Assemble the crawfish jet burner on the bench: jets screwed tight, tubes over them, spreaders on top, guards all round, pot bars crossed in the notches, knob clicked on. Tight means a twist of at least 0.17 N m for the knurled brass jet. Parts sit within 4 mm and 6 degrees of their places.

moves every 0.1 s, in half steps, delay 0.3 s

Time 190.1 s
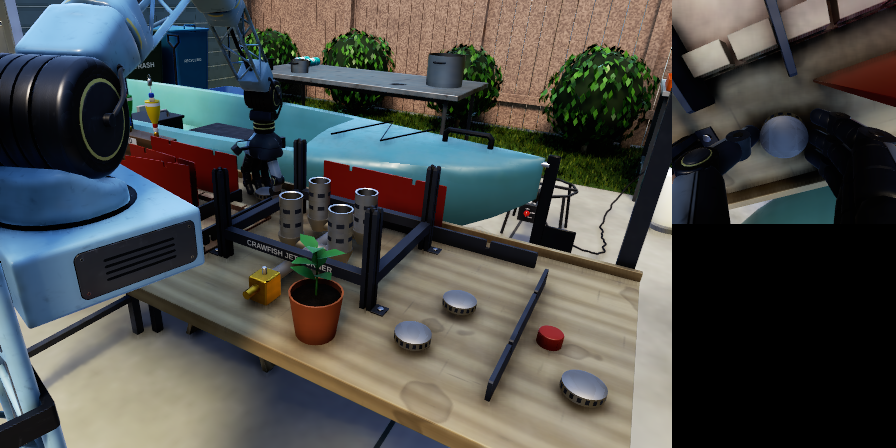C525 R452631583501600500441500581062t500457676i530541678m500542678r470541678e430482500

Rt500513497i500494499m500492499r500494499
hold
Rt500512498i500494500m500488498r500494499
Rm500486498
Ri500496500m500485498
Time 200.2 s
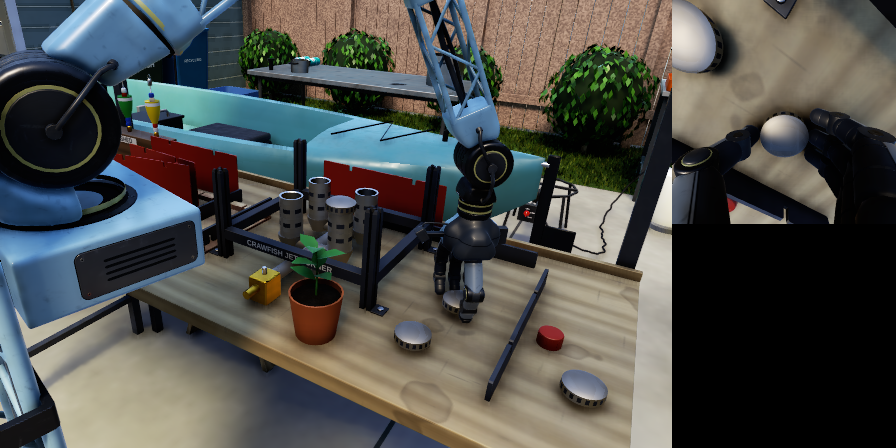C525 R563630445501600500501500600064t500455676i530542678m500543678r470542678e504460439

Rt500513498i500494499m500493499r500494499
Rm500492499
Rt500512498i500494500m500488499r500494500
Rt500511498i500495499m500485498r500495500
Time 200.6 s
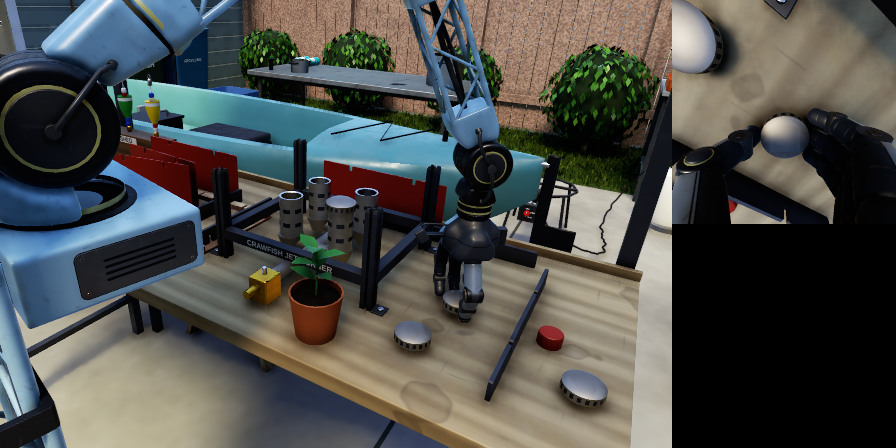C525 R563631445501600500501500600059t500461675i530536677m500543678r470536677e504460439

Rt500511498i500495500m500484498r500496500
Rt500512497m500483497r500496499
Rm500483497
R500496500
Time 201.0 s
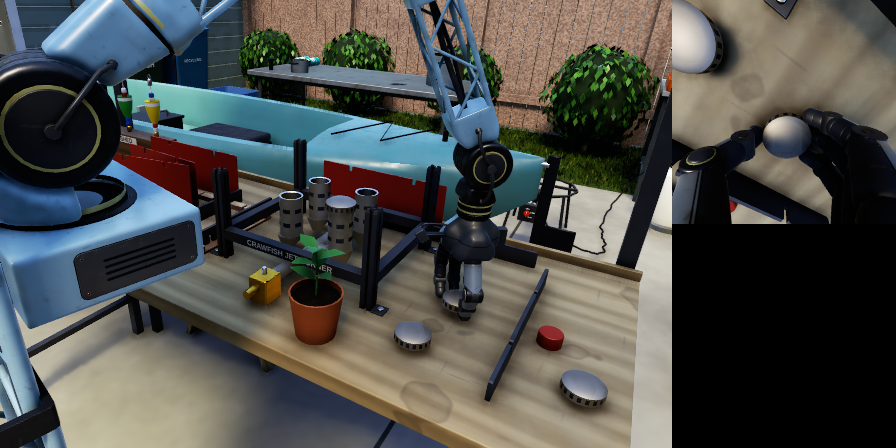C525 R563630445501600500501500600058t500462675i530531677m500544678r470532677e504460439

R499490502
R495476507500502500500
R488460515500506500500
R482442525500512500500
R473432537500514500500
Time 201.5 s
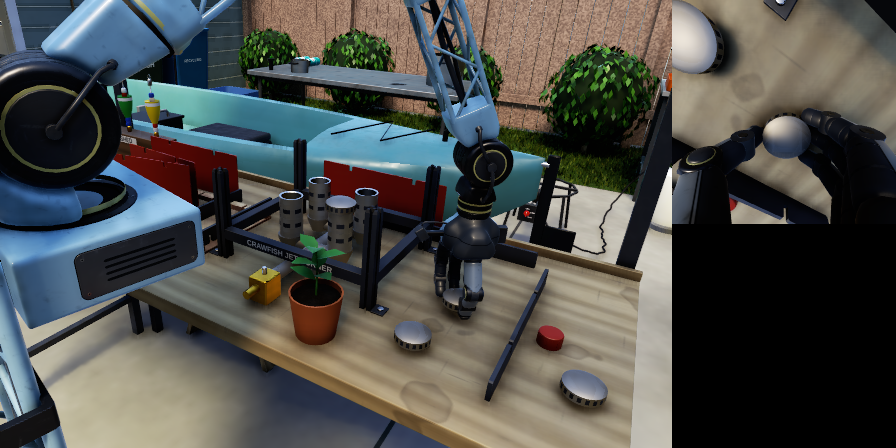C525 R562628445501600500501500600058t500462675i530531678m500543678r470532677e502459439

R464426550500518500500
R456424558500524500500
R453428568500528500500e417460539
R449436573500528500500e417466539
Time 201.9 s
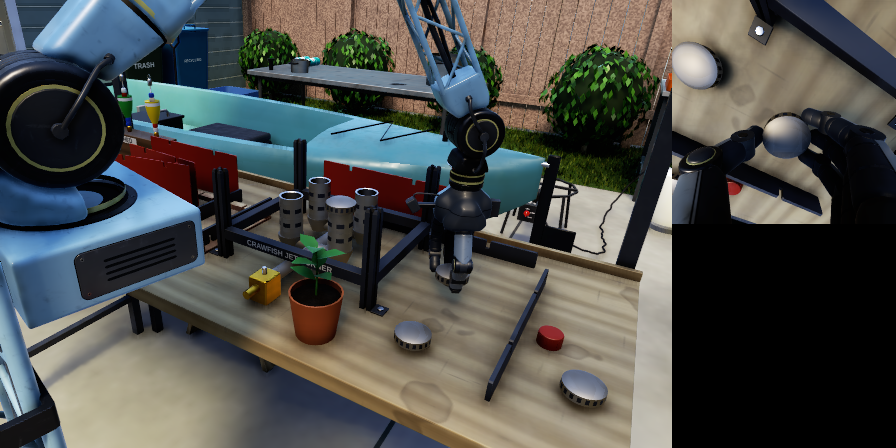C525 R557615453501600500512500599058t500462675i530531678m500543678r470532677e491449442

R445444577500530500500e419472538
R442448580502532501500e420476536
R441452582502532501500
R441454582500532500500
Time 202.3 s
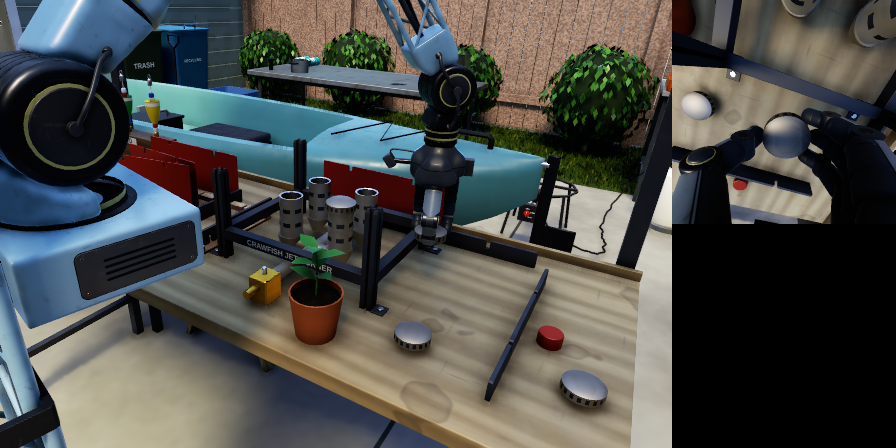C525 R546600469502600500533499594058t500462675i530531678m500543678r470532677e473441450

R441458582500532500500
R441462582502532501500
R442476579502530501500
R449492573502528501500e446508535
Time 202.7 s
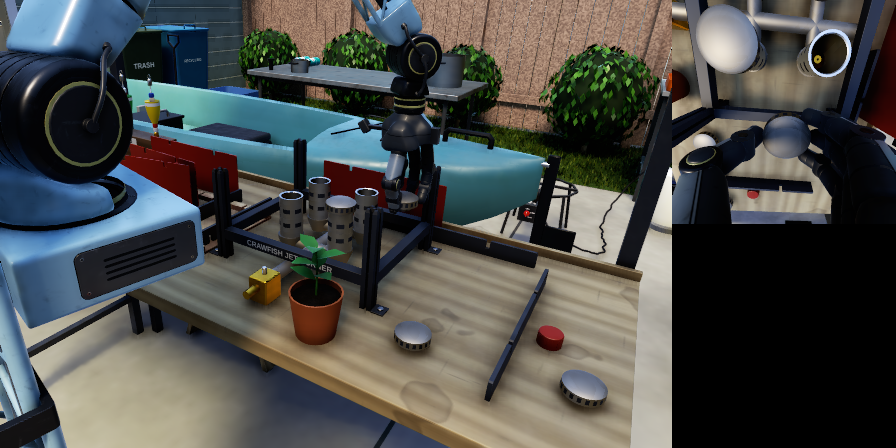C525 R533590487502600501555498584058t500462675i530531678m500543678r470532677e456437457

R458504559500524500500e459514534
R468510544500518500500e473514526
R482512525502510501500
R491514512502504501500
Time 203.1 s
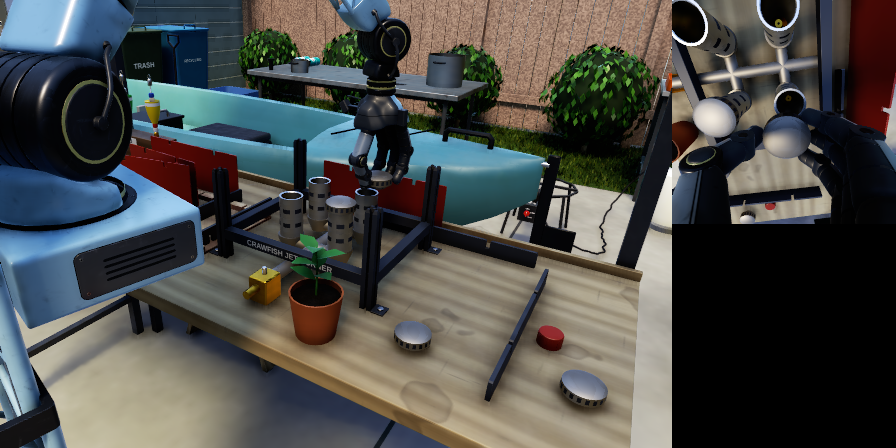C525 R522588502503600501571497570058t500462675i530531678m500543678r470532677e445438463

hold
hold
hold
hold
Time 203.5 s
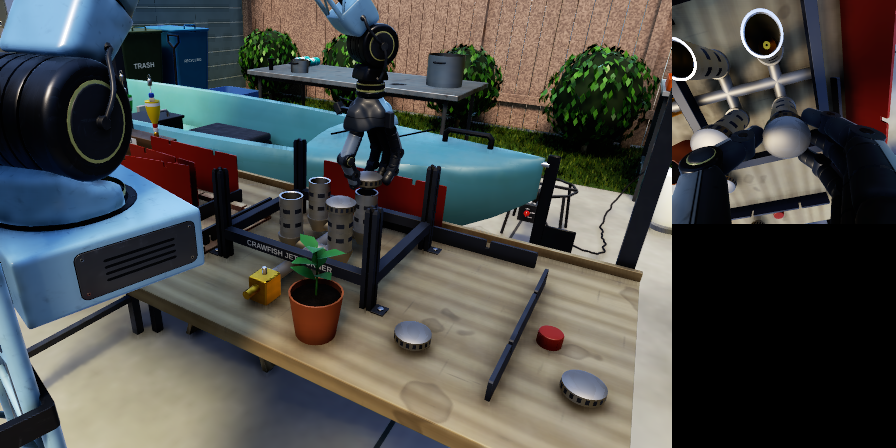C525 R520590506503600501575497566058t500462675i530531678m500543678r470532677e443440466

R500502500
R500506500
R499512497
R499516497501500503500t500510498i500498499m500487498r500498500
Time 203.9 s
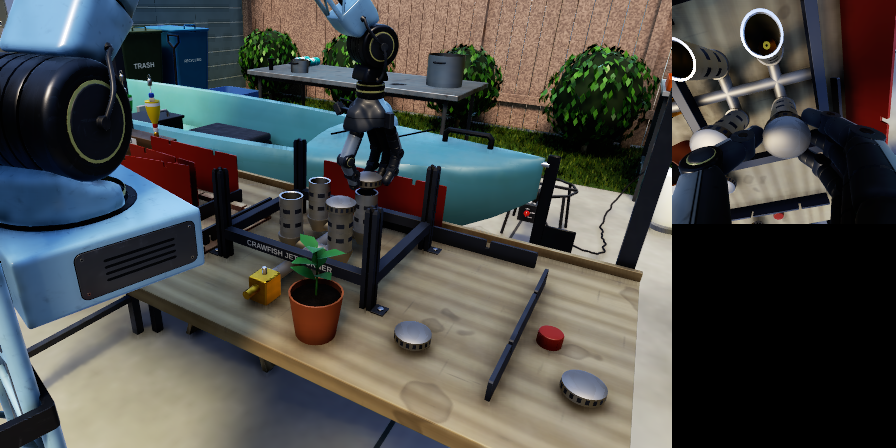C525 R519591506503600501575497567058t500462675i530531678m500543678r470532677e443440466

R500518500t500503500i500499500m500496500r500499500
R502514501t500499500i500501500m500501500r500501500
R500510500
R498506499t500499500i500501500m500501500r500501500
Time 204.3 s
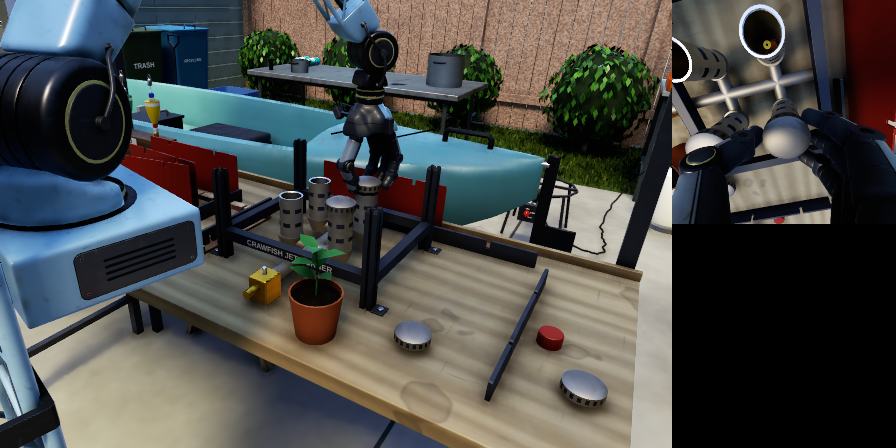C525 R519594506501600502575498567060t500461676i530531678m500544679r470532677e446442467

Ri500502500r500501500
R501500498t500498500i500503500m500502500r500502500
Ri500502500
hold
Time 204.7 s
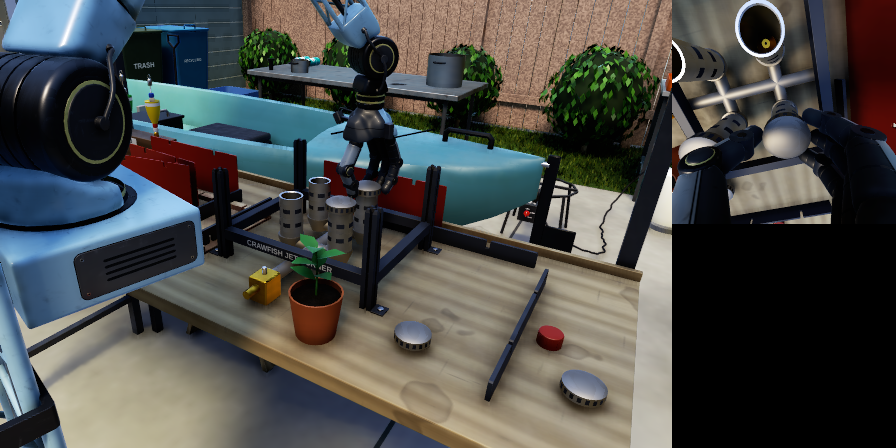C525 R519596506501600502575498567063t500460676i530533678m500546679r470533677e446442468

R500500500i500504500r500505500
Rt500496500i500510500m500504499r500509500
Rt500493500i500511500m500505499r500510500
R500492500m500504500r500508501
R501478498m500501500
R501462492500502500500i500502500m500499500
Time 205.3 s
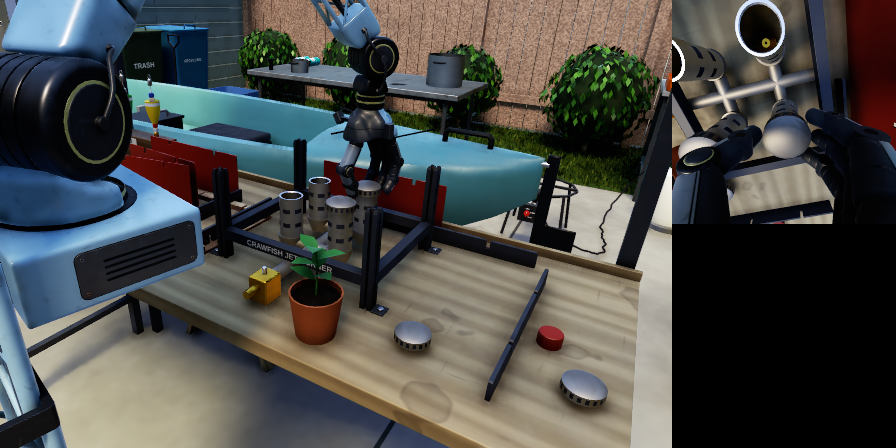C525 R519596506501600502575498567069t500457676i530540678m500549678r470541677e446442468

R502452484t500498500i500502500r500502500
R506444466500506500500m500498500
R512444447500510500500m500498500r500501500e483466461
R516452425499512502500m500497500
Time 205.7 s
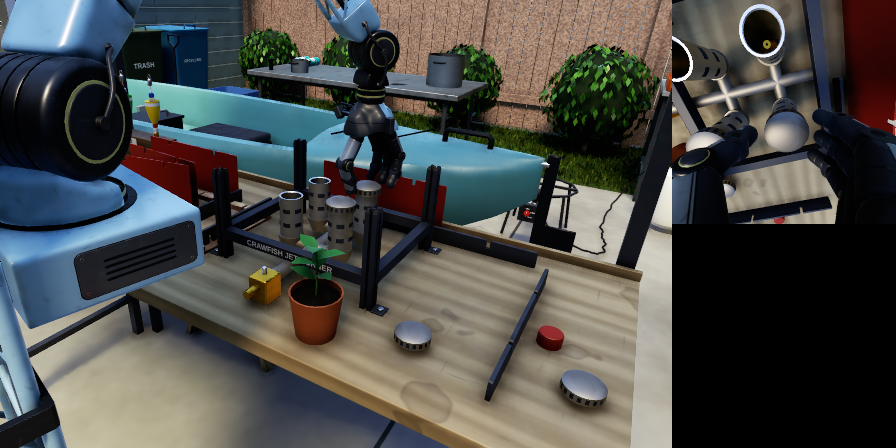C525 R519590505502600502575497566076t500452676i530546678m500551678r470546678e444438464

R517462410497514501500
R519470398497518501500
R519474394499520502500
R522478393499518502500
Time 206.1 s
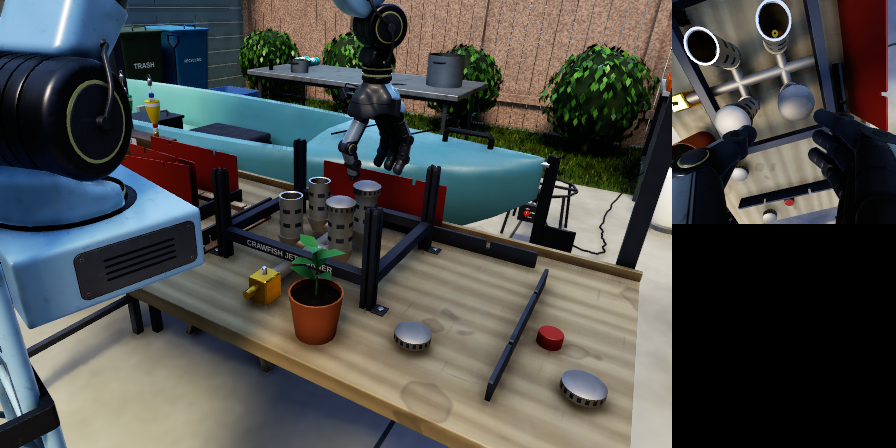C525 R522579492502600502580498560074t500451676i530547678m500549678r470547678e442431454

R522480393497518501500
R522484393497518501500e505484465
R519490394497520501500
R519506398497518501500
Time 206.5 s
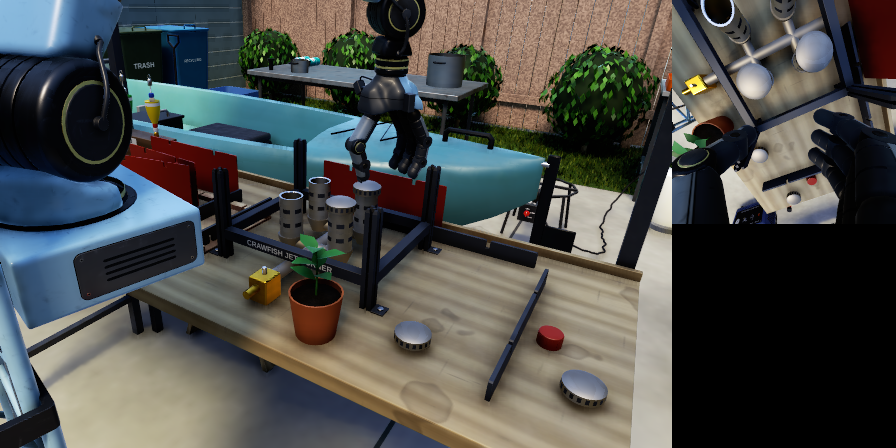C525 R526573469501600502587498549074t500451676i530547678m500548678r470547678e444424442

R521522401497518501500
R519540405497516501500
R516556412498514499500
R515570422498514499500
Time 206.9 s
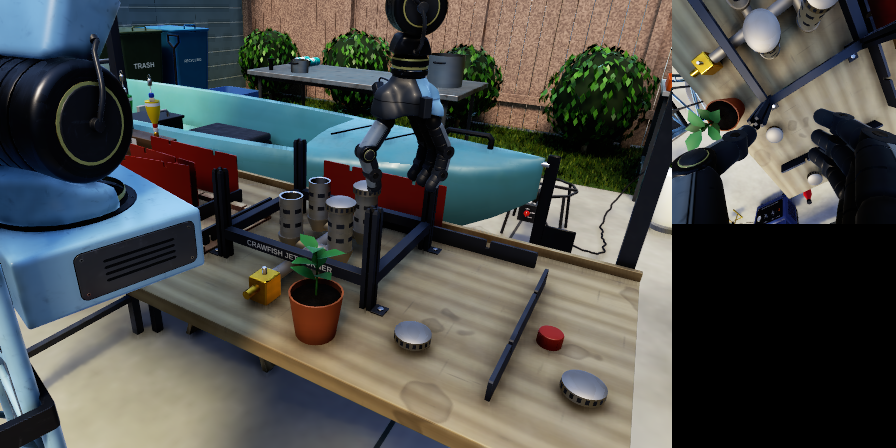C525 R530573446500600501593499536074t500451676i530547678m500548678r470547678e448423437

R514578430498512499500
R513586443498510499500
R508592456498508499500e580546514
R504596472e581550512
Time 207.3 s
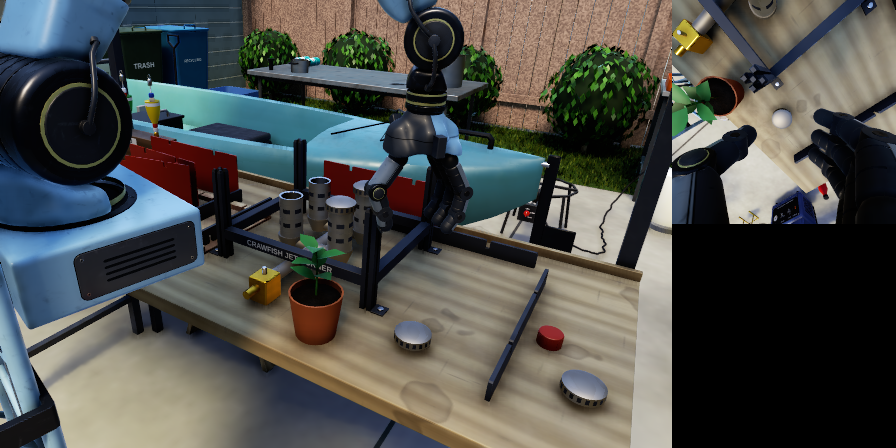C525 R534586428500600500597500525074t500451676i530547678m500548678r470547678e462428437

R503594486e580550505
R502584494501502498500
R501568498
R500546500
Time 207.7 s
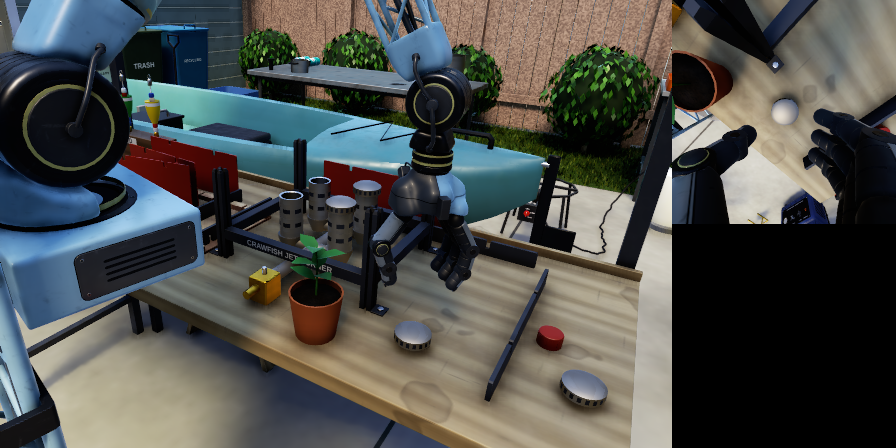C525 R535606419500600499598501521074t500451676i530547678m500548678r470547678e480439439

R499526502
R499512502
hold
hold
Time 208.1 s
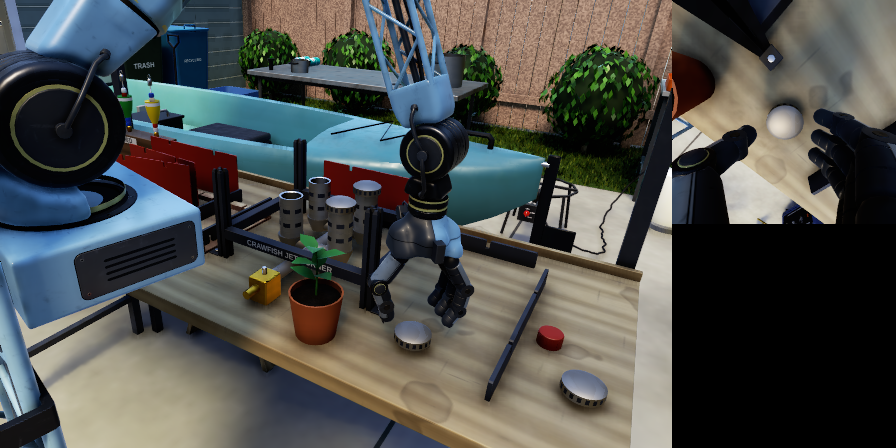C525 R536620419500600499598500520074t500451676i530547678m500548678r470547678e490445438

hold
R501504498
R501512498
R501524498
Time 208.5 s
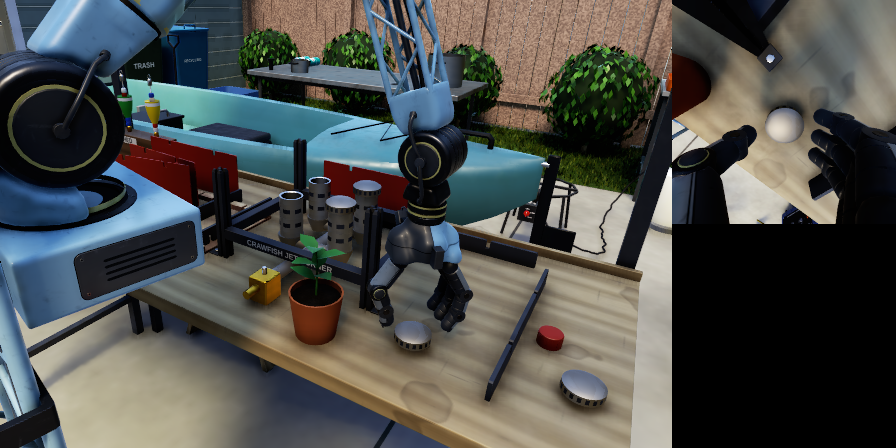C525 R536621419500600499598500520074t500451676i530547678m500548678r470547678e490446438

R500532500t500502500i500498500m500498500r500498500
R498534499t500505500i500495500m500495500r500495500
R498530499m500495500
R501520498500500500500t500505500i500495500m500495500r500495500
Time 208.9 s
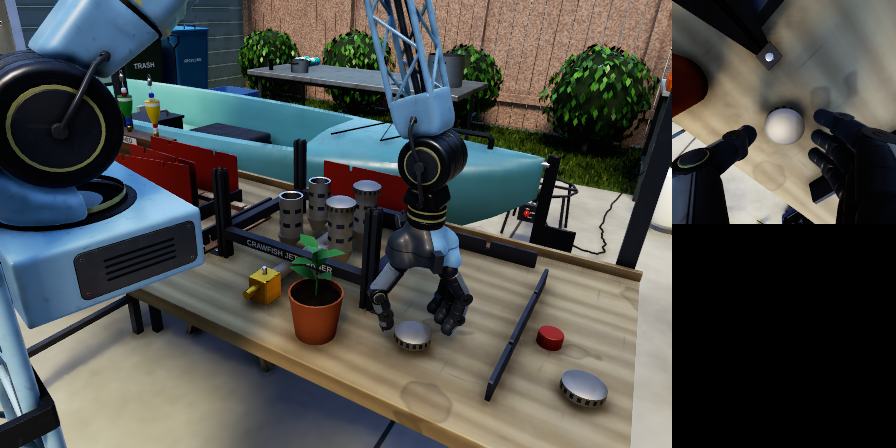C525 R536625419500600499598500520073t500451676i530547678m500547678r470547678e494449436

R500512500t500502500i500499500m500499500r500499500
Rt500506500i500498500m500497500r500497500
Rt500511498i500494499m500494499r500494499
Rt500513498i500493499m500492499r500493499
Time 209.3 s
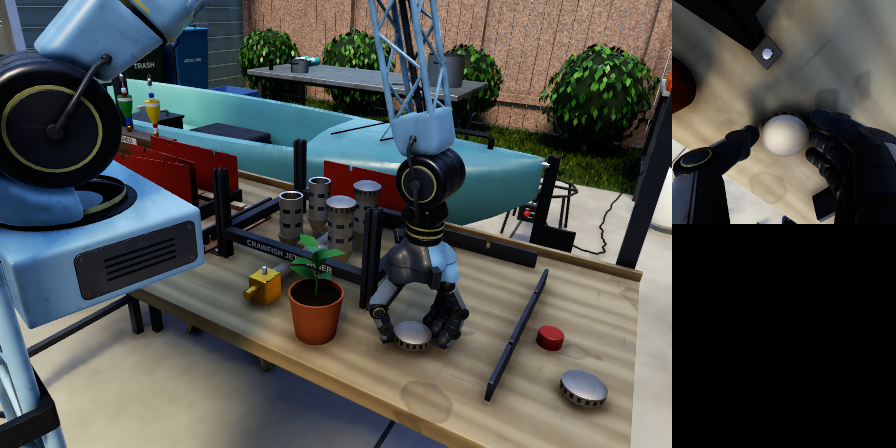C525 R536630419500600499598500520064t500455676i530542678m500543678r470542678e498452435

hold
Ri500497500m500490499
Rt500512498i500495500m500486498r500495499
Rm500485498
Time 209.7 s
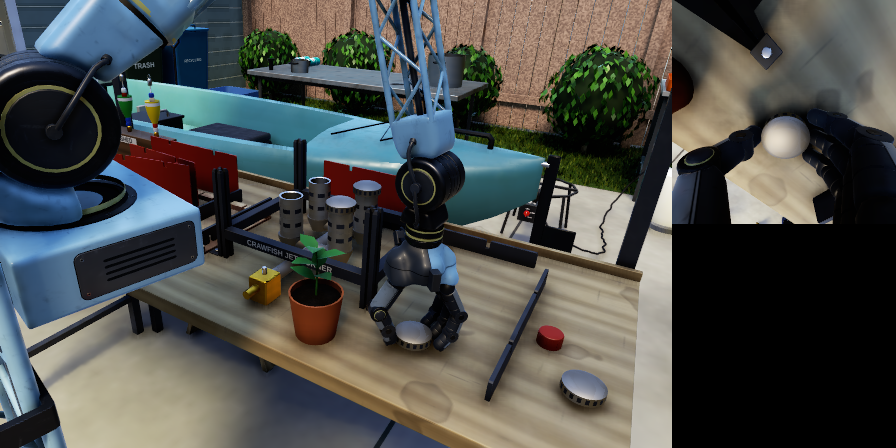C525 R535631419500600499598500520059t500461675i530536677m500543678r470537677e498452435

Ri500496500r500496500
Rt500512498i500497500m500483498r500496500
hold
hold
R500496500
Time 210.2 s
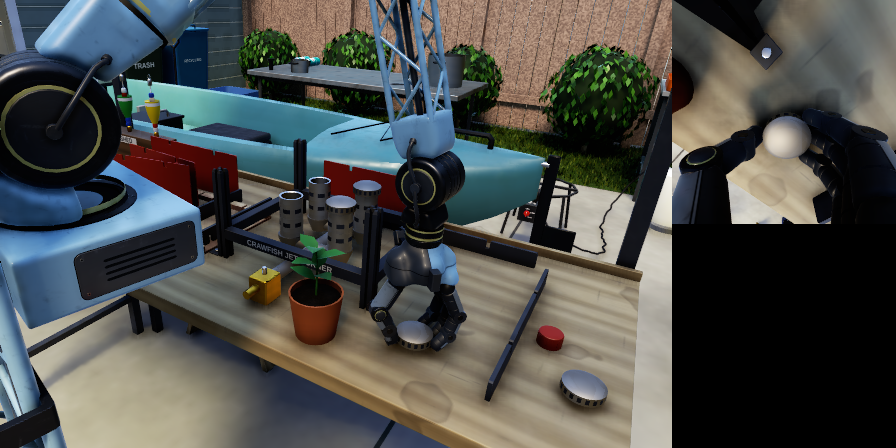C525 R535630419500600499598500520058t500461676i530531677m500543679r470532677e498452435

R500488500
R500474500
R498458499
R497438501e445464520
R497422503e430454520
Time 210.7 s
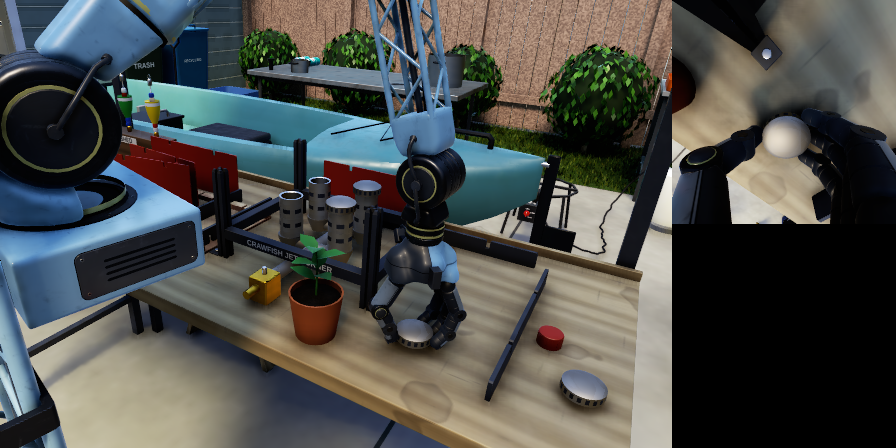C525 R536627419500600499598500520058t500461676i530531677m500543679r470532677e496450435

R494410511e419448516
R490402515e410444513
R483400521500498500500e403444508
R479402528
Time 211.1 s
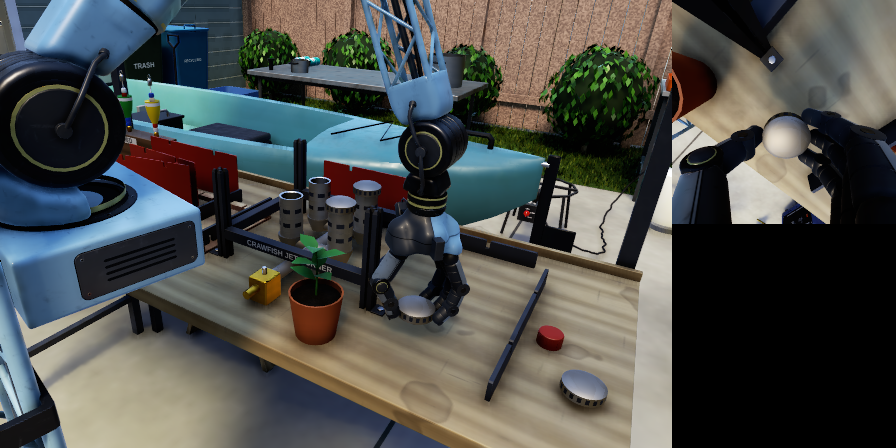C525 R535612420500600500598500520058t500461676i530531677m500543679r470532677e482440438

R475404533500496500500
R472406539
R467412543497496501500
R462422550497496501500
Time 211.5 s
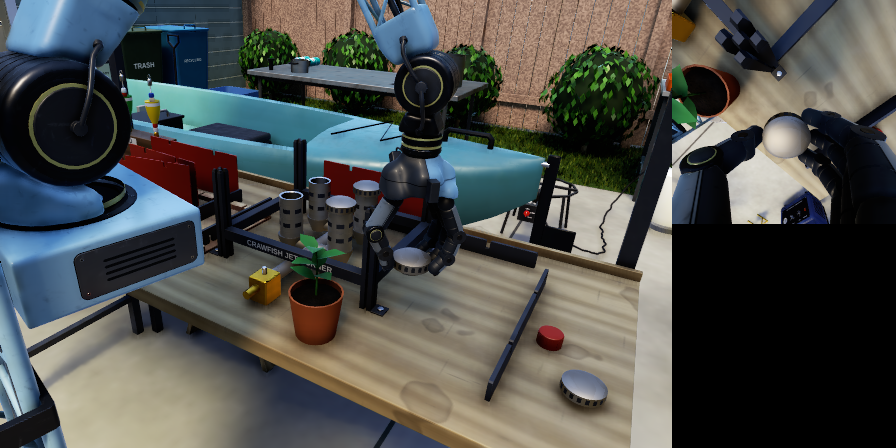C525 R531590425501600500598499522058t500461676i530531677m500543679r470532677e461428437

R458440561500496500500e424472482
R451456567500494500500e433480485
R444476575500494500500e443486491
R439492582500494500500
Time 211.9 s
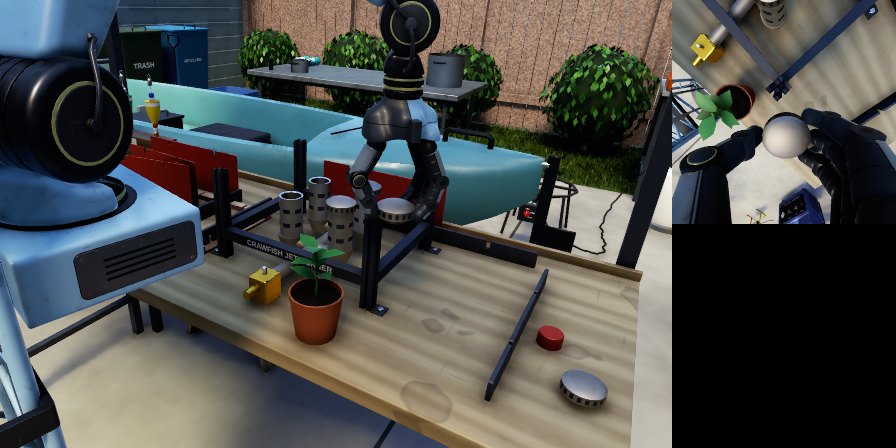C525 R523574436502600500597499524058t500461676i530531677m500543679r470532677e442419432

R438504583500494500500
R438514583500492500500
R436520583502494501500
R436524583502494501500
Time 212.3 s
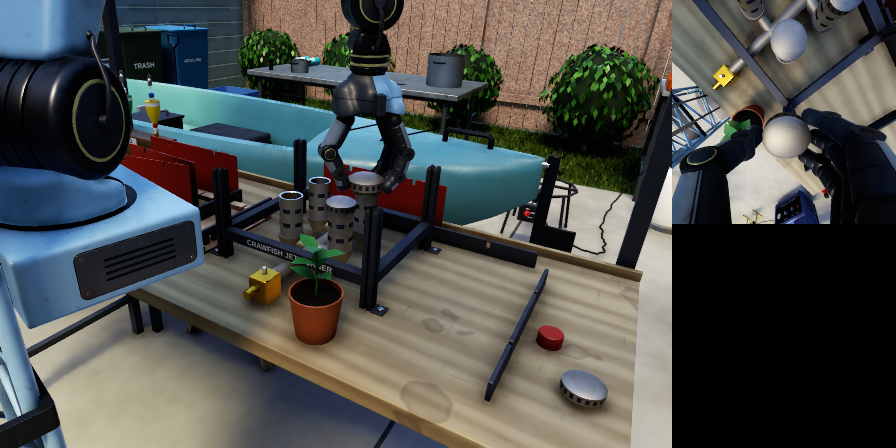C525 R510571453502600499596498529058t500461676i530531677m500543679r470532677e431417432

R439526582500494500500e470514540
R439526582501494498500e467518541
R436526583503494499500e468518539
R438526579502492501500
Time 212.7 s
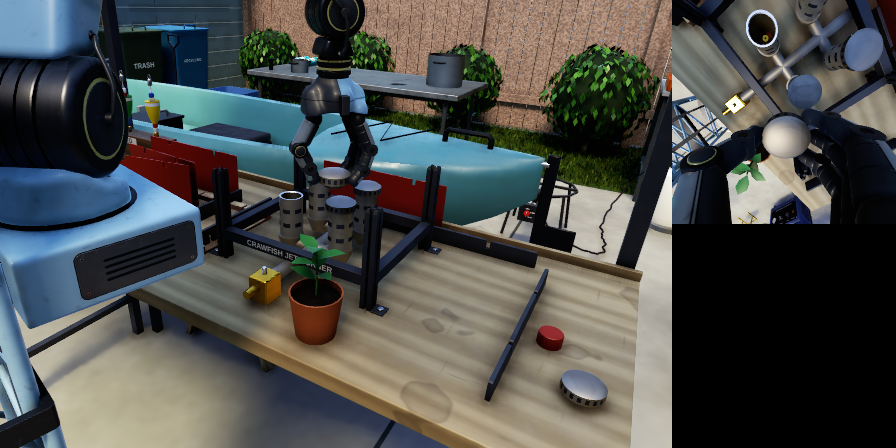C525 R497576471503600499594498533058t500461676i530531677m500543679r470532677e425420439

R444530573502494501500
R451534567502496501500
R461532552502496501500
R473526537503496499500
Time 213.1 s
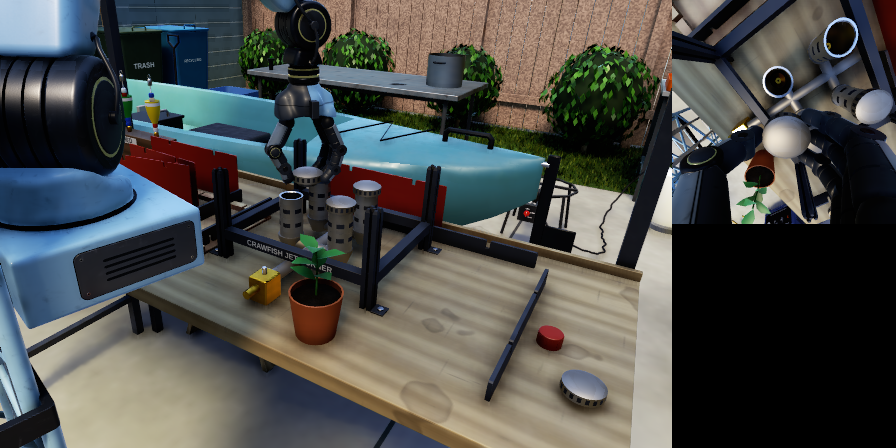C525 R482584491503600500592497538058t500461676i530531677m500543679r470532677e419424448

R485520522
R492514510
R497506503
hold
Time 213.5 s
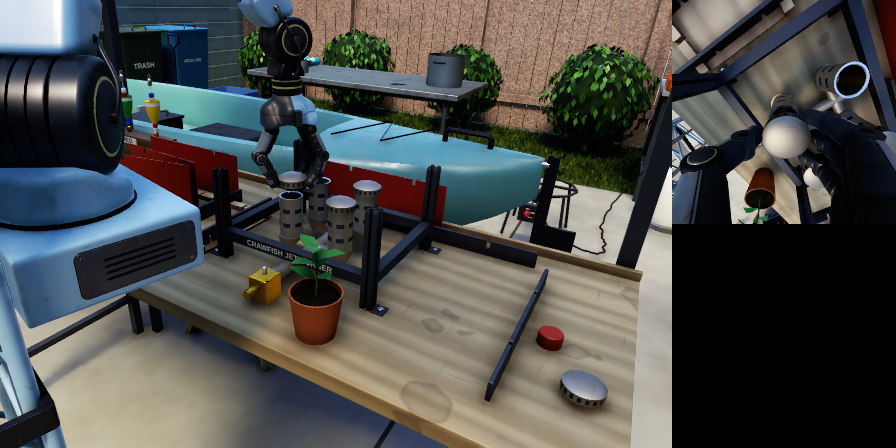C525 R477589498504600500591496540058t500461676i530531677m500543679r470532677e416428455

hold
hold
R503502499
R503506499499500502500
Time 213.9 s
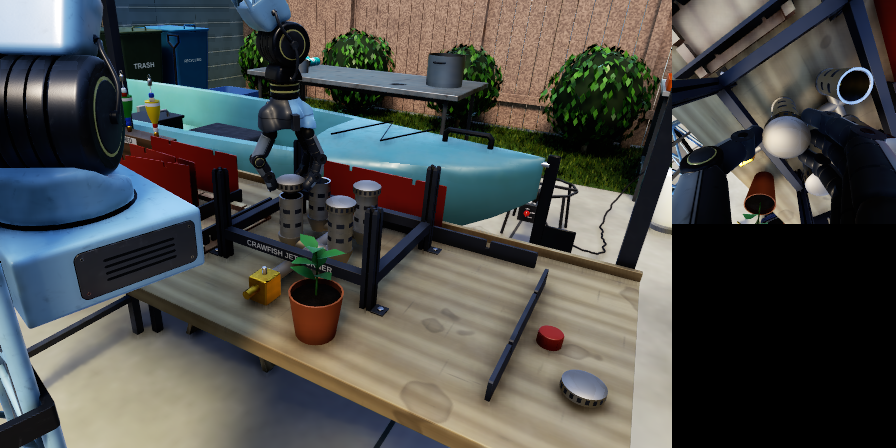C525 R476590498504600501592496540058t500461676i530531677m500543679r470532677e417429456

R503512499
R502516501t500510498i500499500m500488498r500498500
R500518500t500503500m500496500r500499500
R498516499t500499500i500501500m500501500r500501500
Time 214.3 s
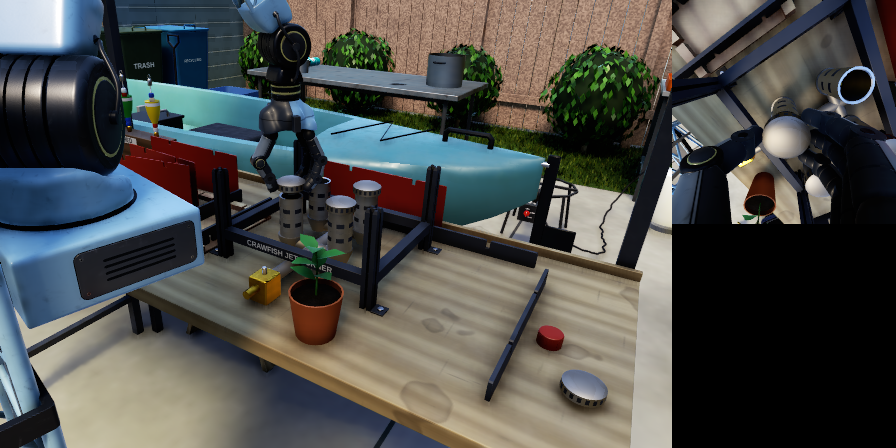C525 R477592498503600500592497540058t500461676i530531677m500543679r470532677e418429457

R501510498
R501504498t500499500i500501500m500501500r500501500
R500502500i500502500r500501500
Rt500498500i500503500m500502500r500503500
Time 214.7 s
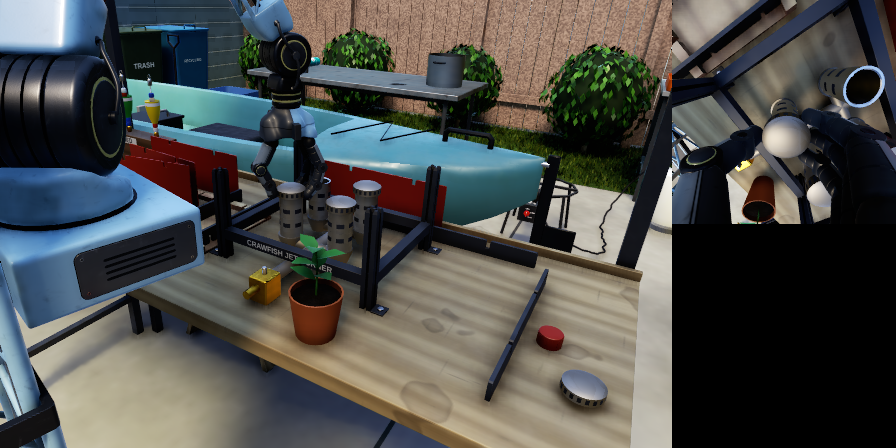C525 R477595498503600500592497540062t500460676i530532677m500545679r470533678e419431459

Rt500497500
hold
Rt500499500i500504500r500504500
Rt500496499i500509500m500503499r500508500
Rt500494499i500511500m500505499r500510500
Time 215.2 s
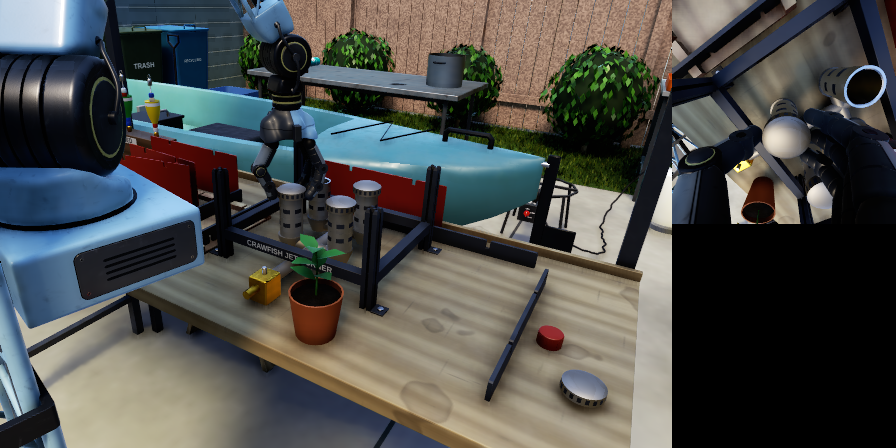C525 R477596498503600501592497540066t500458676i530535677m500546679r470535678e419431460

R500492500t500494500
R501480498m500501500
R504464495m500499500e483486477
R511454489i500502501r500502501
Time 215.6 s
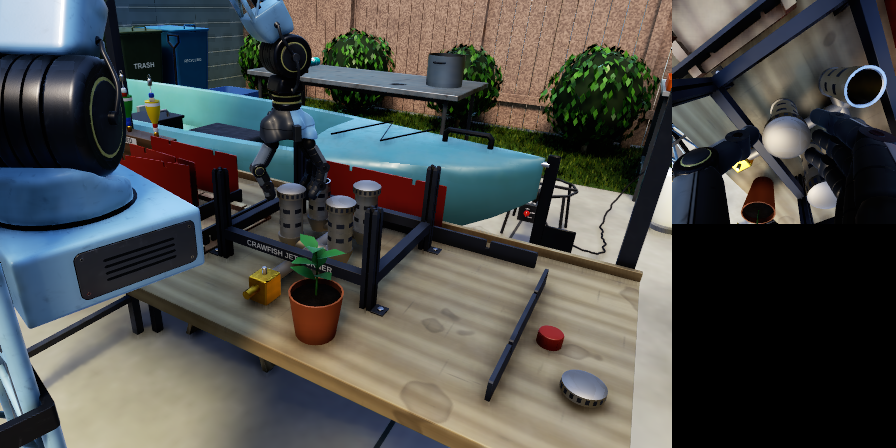C525 R477595498503600500592497540074t500453675i530545678m500550678r470545678e419431459

R523448479t500499500m500498500
R539448466m500498500r500501500
R555458452m500498500
R565468441
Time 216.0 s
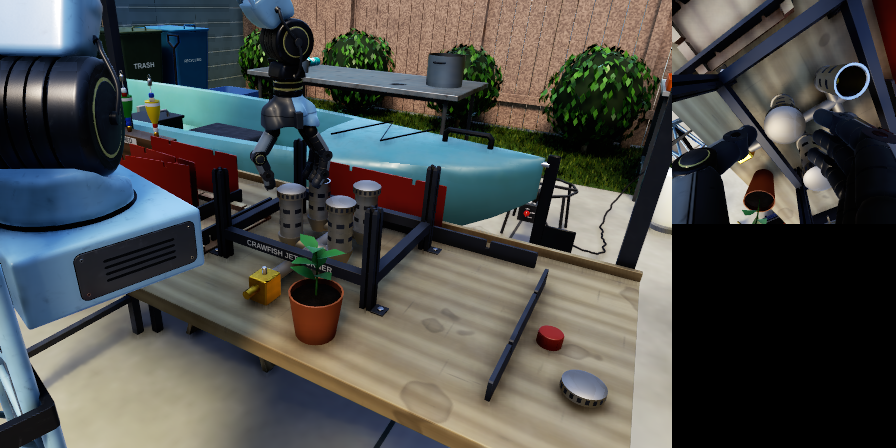C525 R479586496503600501592497540075t500451676i530548678m500550678r470547678e417427452

R574476434
R578480429e537492482
R581482428
R578482429
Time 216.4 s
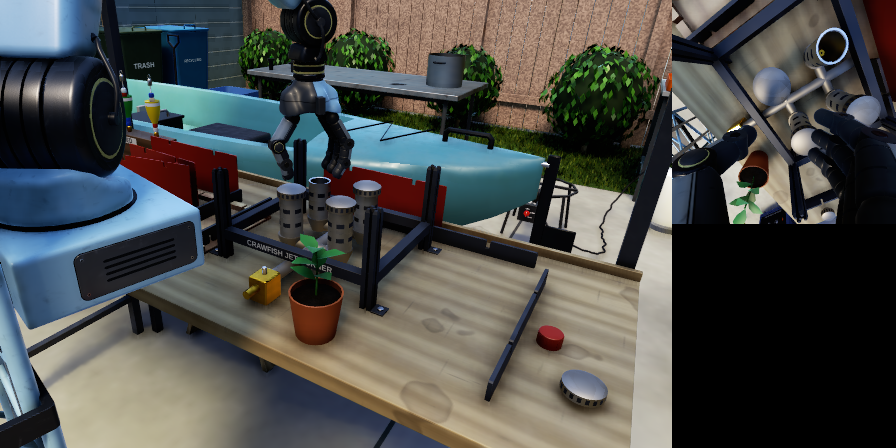C525 R495578482503600501592497540074t500451676i530548678m500548678r470547678e424422444

R580482430
R581482428497500501500
R579484427
R578488429e542506497
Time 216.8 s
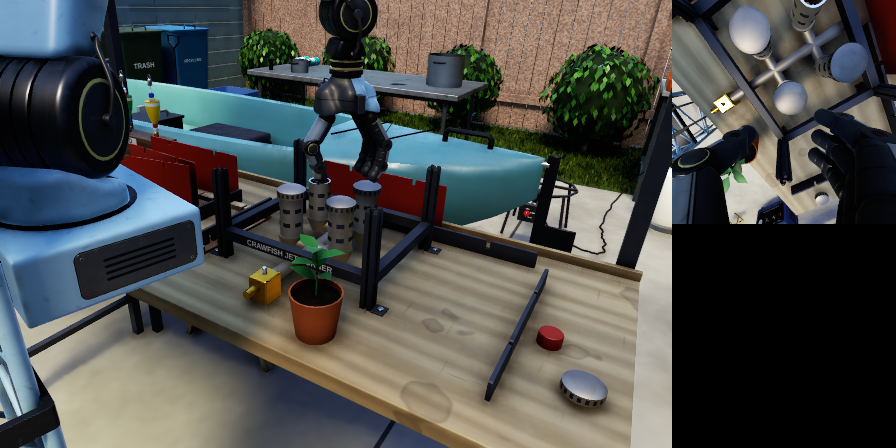C525 R510574468502600501592497540074t500451676i530548678m500548678r470547678e433421440

R578496429e546512503
R578504431e554516504
R578516431e564520505
R576526430e571526510
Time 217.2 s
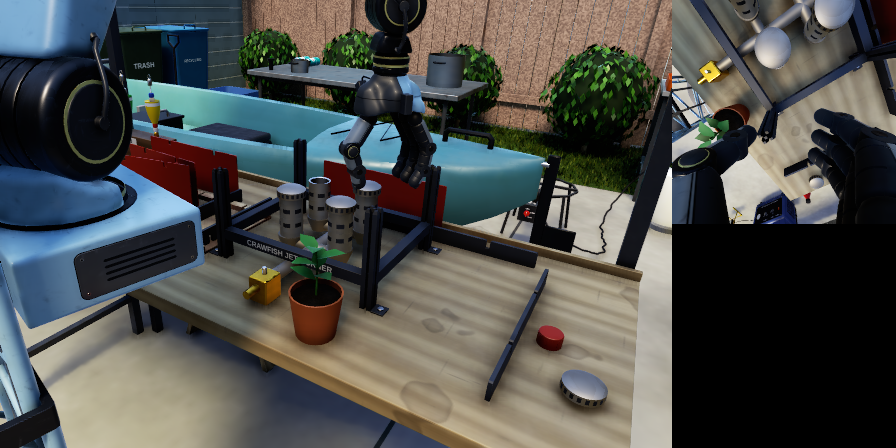C525 R527572452501600500591499540074t500451676i530548678m500548678r470547678e443422438

R575536432e576532508
R574542434e581536505
R572544433500500500500e583538502
R572544435e583540495
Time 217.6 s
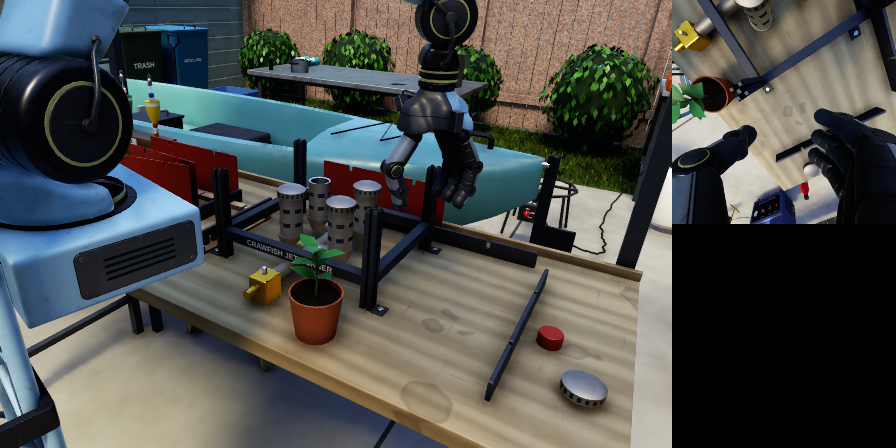C525 R543577437501600500592499540074t500451676i530548678m500548678r470547678e458428440

R572546433e583542491
R572546433
R574546434
R574546434
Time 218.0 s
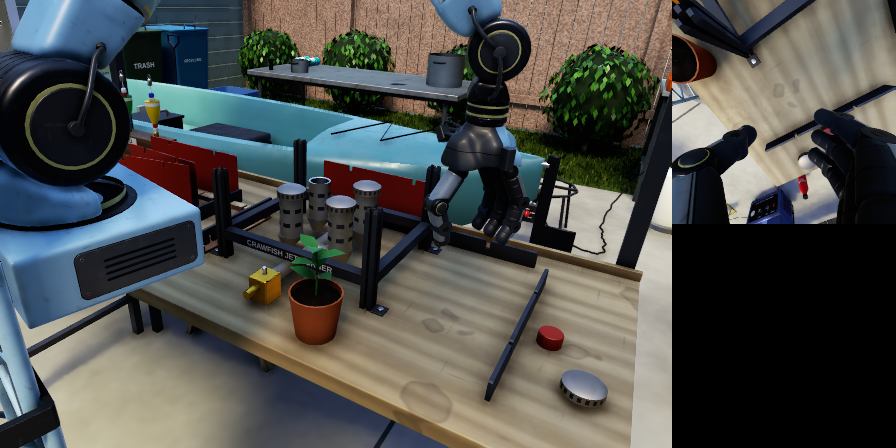C525 R561588421500600499591500540074t500451676i530548678m500548678r470547678e477437439

R572546433
R572546435e573554477
R571548437
R568552440
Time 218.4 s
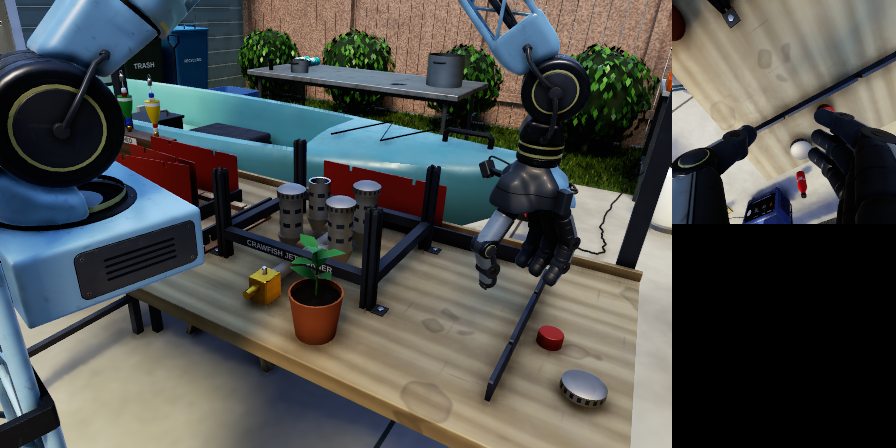C525 R575597408500600500591500541074t500451676i530548678m500548678r470547678e495447434

R560558444
R553560450
R541556464498500499500
R529548475
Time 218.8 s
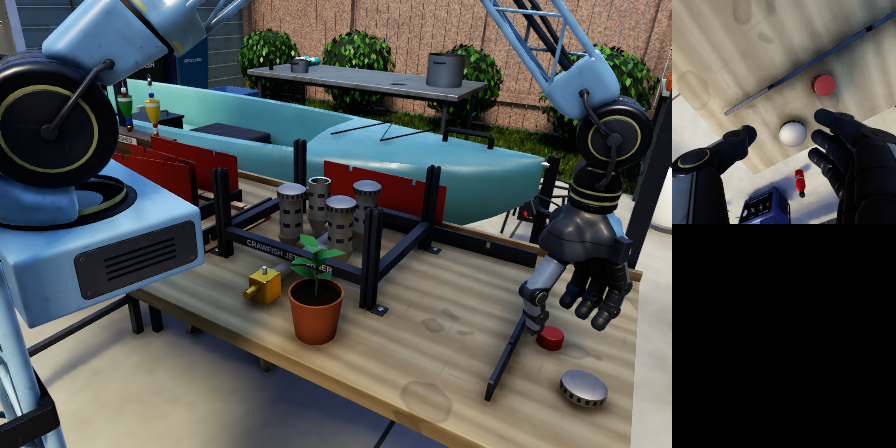C525 R589609395500600500591500540074t500451676i530548678m500548678r470547678e510460427

R516534487
R507520492
R501510498501500498500
hold
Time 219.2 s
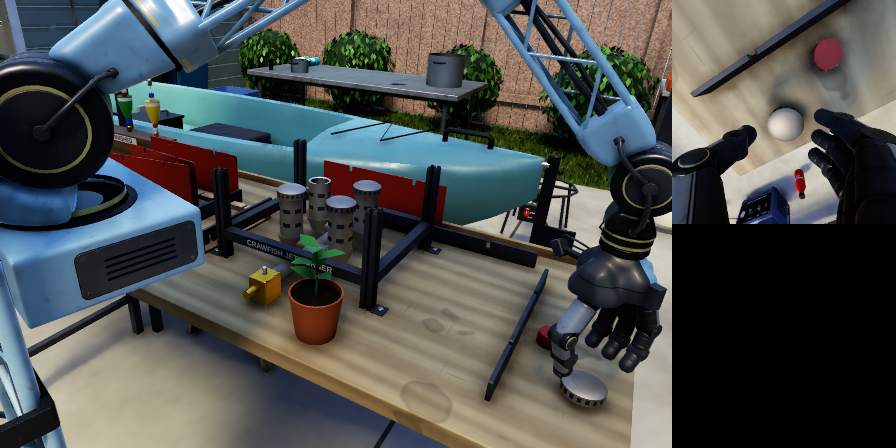C525 R596619389499600499591501540074t500451676i530548678m500548678r470547678e518470423

hold
hold
R500504500
R500512500
R500524500e509518505
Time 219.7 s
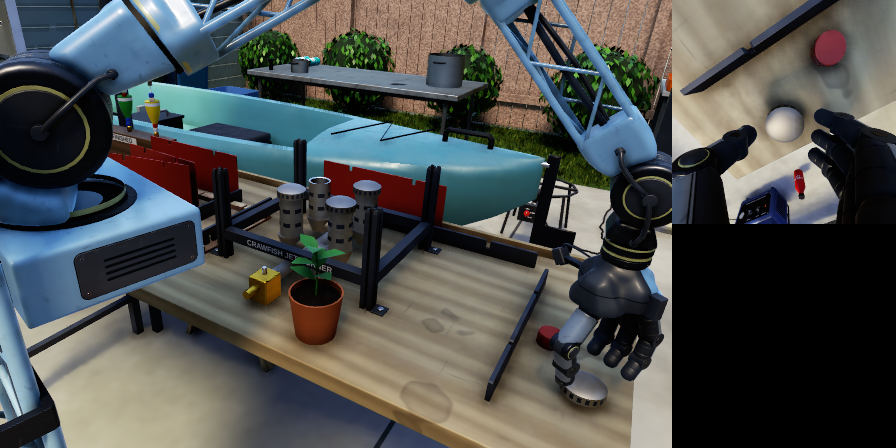C525 R596621388500600499591500540074t500451676i530548678m500548678r470547678e519471423

R500532500t500502500i500498500m500498500r500498500
R498534499t500505500i500495500m500495500r500495500
R501530498m500495500
R501522498t500505500i500495500m500495500r500495500
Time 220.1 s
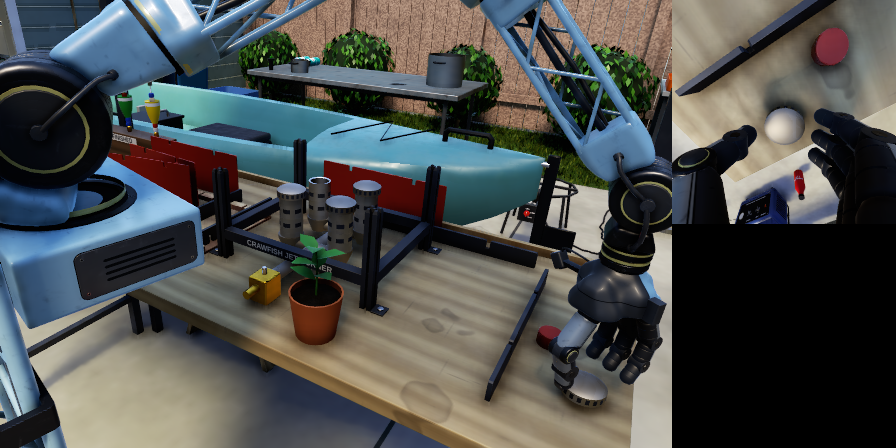C525 R596626389500600499591500540073t500451676i530548678m500548678r470547678e521474423

R500512500t500502500i500499500m500499500r500499500
R499504502t500506499i500497499m500497499r500497499
Rt500511498i500494499m500494499r500494499
Rt500513497i500493499m500493499r500493499
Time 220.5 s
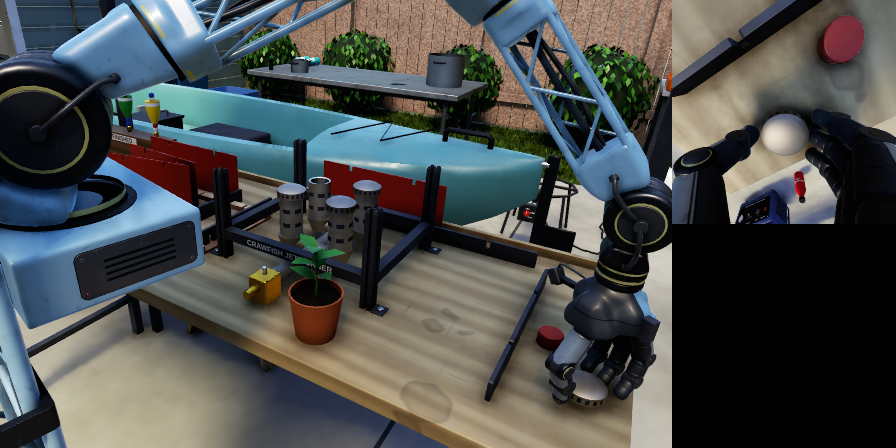C525 R596630388500600499591500540064t500456676i530543678m500543678r470542678e523477423

Rt500511498m500492499
Rm500490499
Rt500511498i500495499m500486498r500496500
Rr500496500
